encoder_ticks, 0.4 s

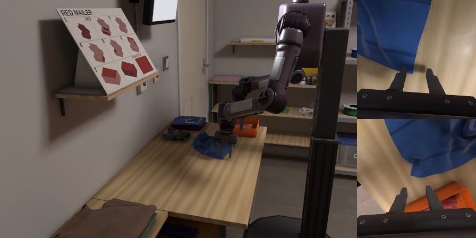R joints -10 19 -20 98 -53 -73 10, 332 -151 862, 4 0 -100, 91 -41 3, 39. L joints 9 24 -46 81 -47 -59 -2, 353 116 806, 3 0 -100, -100 2 -3, 41. Torso joints 936. Base. Camera 82 1639 1512, 31 -90 -32, -95 -31 -2
1939,2267,1823,3159,1445,1219,2162,39,2152,2323,1528,2964,1509,1374,2027,41,936,0,0,2048

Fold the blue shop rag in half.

1991,2270,1721,3068,1592,1258,2184,39,2177,2314,1524,2941,1492,1383,2000,41,936,0,0,2048
